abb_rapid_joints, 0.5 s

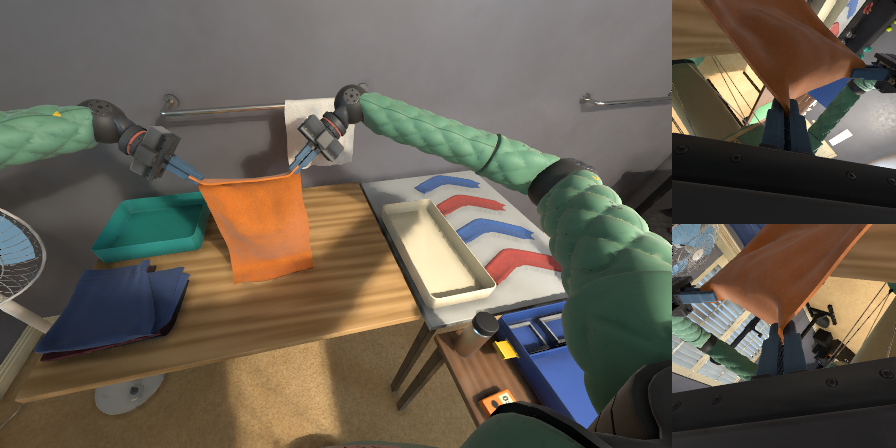R joints 75 43 -69 105 127 -70 60, 706 -31 1161, -33 76 -56, -23 -64 -73, 3. L joints 103 58 -106 104 -29 68 35, 707 200 1161, -32 -76 -56, 23 -64 73, 3. Torso joints 729. Base. Camera 146 -16 1493, 71 -15 -69, -21 -98 0
T_ROB_R: MoveAbsJ [74.8,43.3,-69.1,104.9,127.4,-69.7,59.7], vmax, fine, tool0;
T_ROB_R: g_MoveTo 2.9;
T_ROB_L: MoveAbsJ [102.6,57.7,-105.6,103.7,-29.5,68.3,34.6], vmax, fine, tool0;
T_ROB_L: g_MoveTo 2.9;
Set_torso [728.9];
Set_base [0.0,0.0,0.0];

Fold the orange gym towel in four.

T_ROB_R: MoveAbsJ [73.4,40.6,-70.5,98.0,126.5,-71.0,54.3], vmax, fine, tool0;
T_ROB_R: g_MoveTo 3.3;
T_ROB_L: MoveAbsJ [98.5,54.1,-105.4,96.9,-29.7,69.0,30.2], vmax, fine, tool0;
T_ROB_L: g_MoveTo 3.4;
Set_base [-0.1,0.0,0.0];
